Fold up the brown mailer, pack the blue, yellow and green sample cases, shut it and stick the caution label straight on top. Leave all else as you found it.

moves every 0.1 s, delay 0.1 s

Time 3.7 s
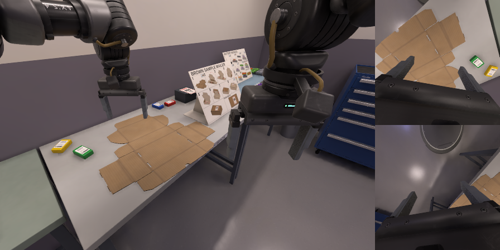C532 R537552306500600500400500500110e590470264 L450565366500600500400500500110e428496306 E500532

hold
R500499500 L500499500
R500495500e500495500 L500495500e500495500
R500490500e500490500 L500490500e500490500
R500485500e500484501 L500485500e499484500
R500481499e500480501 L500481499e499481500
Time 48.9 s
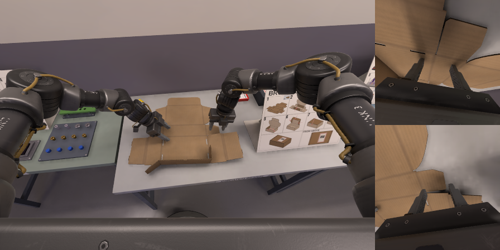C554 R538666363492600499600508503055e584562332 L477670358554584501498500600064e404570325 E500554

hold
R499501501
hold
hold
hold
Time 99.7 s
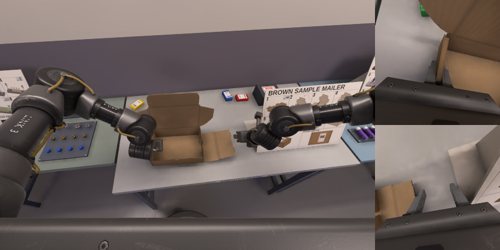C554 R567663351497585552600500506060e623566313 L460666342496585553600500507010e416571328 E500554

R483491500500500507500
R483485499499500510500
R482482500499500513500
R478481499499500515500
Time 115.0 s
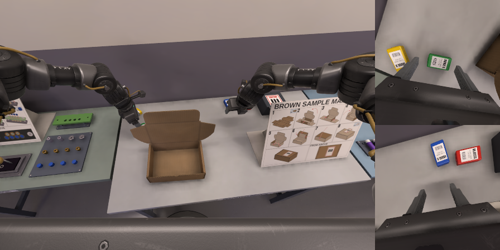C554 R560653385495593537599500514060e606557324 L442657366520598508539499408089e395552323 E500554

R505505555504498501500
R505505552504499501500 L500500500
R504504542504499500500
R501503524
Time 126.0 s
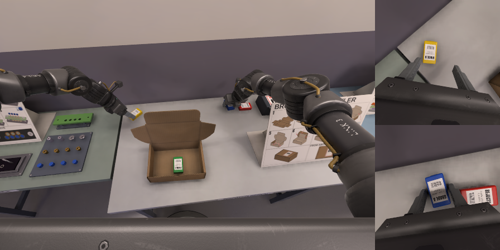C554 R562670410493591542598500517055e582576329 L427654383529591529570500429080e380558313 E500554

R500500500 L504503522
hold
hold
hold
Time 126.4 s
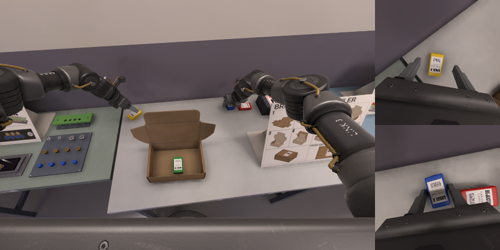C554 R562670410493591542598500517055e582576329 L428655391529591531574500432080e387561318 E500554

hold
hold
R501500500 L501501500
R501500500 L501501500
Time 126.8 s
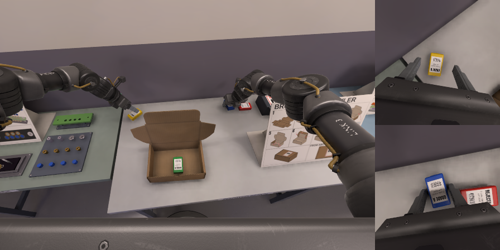C554 R562670410493591542598500517055e581576329 L428655391529591531574500432080e387561318 E500554

R501499500
hold
hold
R501500500500499500482
hold
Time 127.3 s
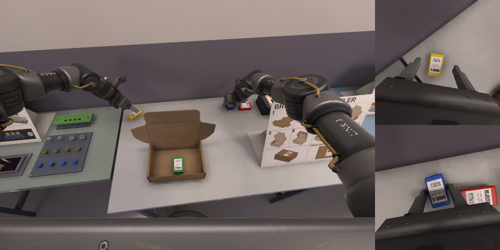C554 R562670410493591542598500517055e582576329 L428655391529591531574500432080e388561318 E500554

R500500500500500500500 L500499500
hold
R499490499
R500468498500500500491
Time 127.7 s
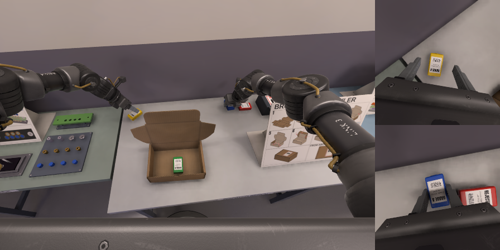C554 R562670410492591542598500518043e582576329 L428655391529591531574500432080e388561318 E500554

R498451491 L500500500
R494447477
R490456462500501500500
R487465453
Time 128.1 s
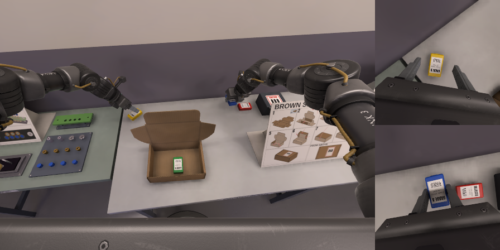C554 R561656406493590542598500518043e592563329 L428656391529591531574500432080e388561318 E500554

R486473448499501500500
R485476446499501500500e524478492
R485476446499502500500e517479493 Le501498502
R485478444e512482494
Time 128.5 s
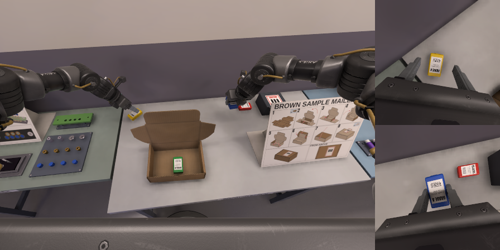C554 R556644388493590542599500516043e605553325 L428655391529591531574500432080e388561318 E500554

R486480444498501500500e506482498
R486488441496501500500
R487493440493502499500
R487498438492502499500
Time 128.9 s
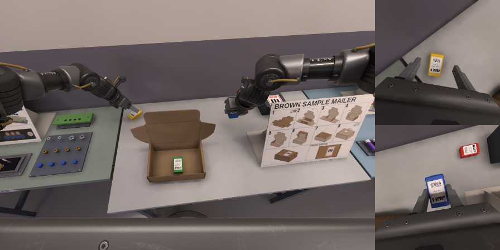C554 R551636366494591541599500514043e609547324 L428655391529590531574500432080e388561319 E500554

R487500438491501499500
R488502438491501499500
R484503439491501499500e469489512
R477504444493502499500e452484516
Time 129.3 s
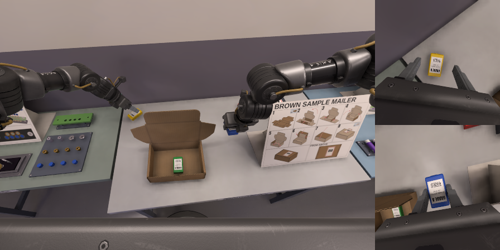C554 R546636343495595531599501512043e604545325 L428655391529591531574500432080e388561319 E500554

R465505454497502499500e435488519
R453506468502502500500e418491517
R444507480506501500500e404492511
R442508487508501500500e400495502
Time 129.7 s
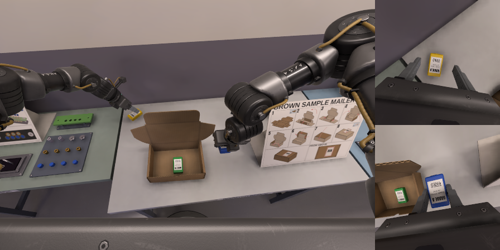C554 R534638325497596528600501510043e581541332 L428656391529591531574500432080e388561319 E500554

R443510490509501500500e405502494
R447518491509501501500e416512488
R457530492507501501500
R473544495505501501500
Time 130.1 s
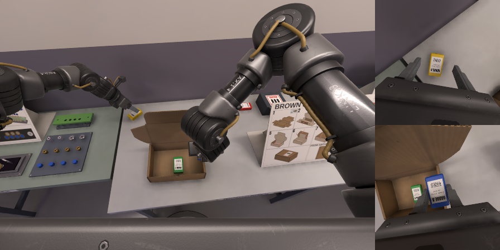C554 R513642321497592538600500508043e546541331 L428655391529590531574500432080e388561319 E500554

R488551498
R498551500
R501542500e511544500
R502530500e515538499
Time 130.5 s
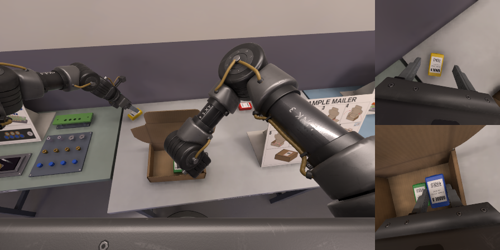C554 R505660319497591542600500507043e535558328 L428655391529591531574500432080e388560318 E500554

R502518499
R501508500
hold
hold
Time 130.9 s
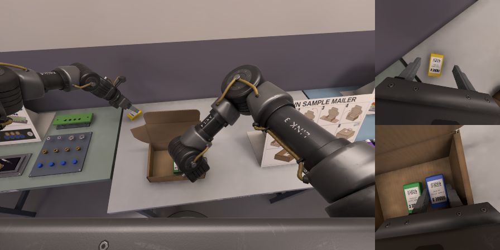C554 R505669319497591542600500507043e539569327 L428655391529591531574500432080e388560319 E500554

hold
hold
hold
R500499499
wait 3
R500499500500500500510 L500500500500500500481
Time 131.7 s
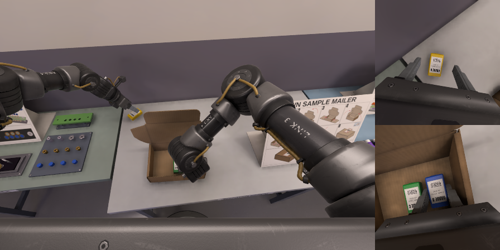C554 R505669319497591542600500507043e539569327 L428655391529591531574500432080e388560319 E500554

R500499500500500500508
hold
hold
hold
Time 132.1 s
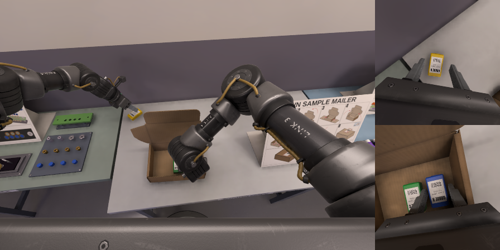C554 R505669319497591542600500507052e539568327 L428655391529591531574500432061e388561319 E500554

hold
R500495500 L500508499
R500486500 L500527499
R500476500 L499540499
R500470500 L500538500
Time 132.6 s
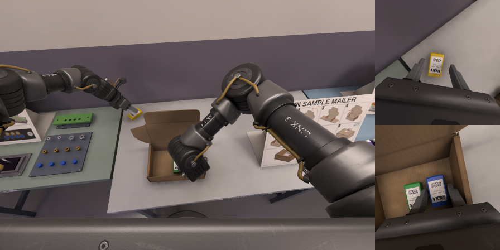C554 R505667320497591542600500508051e539567328 L428659391529591531574500432061e389563319 E500554

R502464500 L499525500
R505457499498500500500e496448503
R515455497495500499500e509443504
R530461494491500499500e535450508
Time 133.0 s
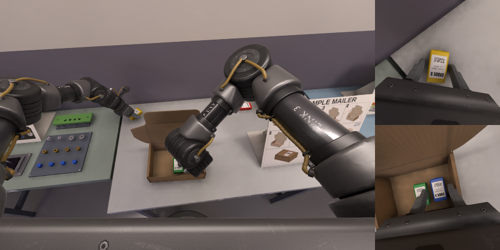C554 R506653319496591542600501508051e538554329 L428670391529591531573500432061e393571319 E500554

R543470492487500499500
R552477493484500499500
R555481492483500499500
R555483491482500499500e589489496 L501500500
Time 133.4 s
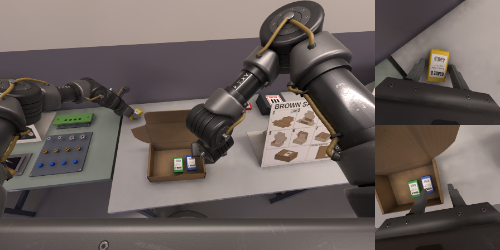C554 R520640317498596528600500508051e557538332 L428670391529590531574500432061e393571319 E500554

R552483490483500499500e584491489
R548484491484500499500
R537488493488500499500
R520494496493500499500
